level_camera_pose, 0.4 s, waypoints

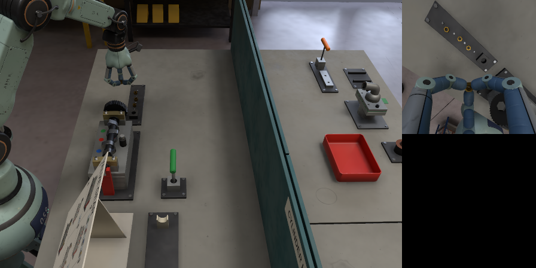R -265 837 1165, 0 100 1, 23 1 -97, 10, tips 0 -13 132, 11 6 132, -11 6 132. Base. Camera 977, 2 68 73, 100 -3 0
R434709541500600501523501403010t500500500i500500500m500500500 B500500500

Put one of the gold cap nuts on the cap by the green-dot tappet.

R428703514500600500536500407000t500502499i496498498m504498498
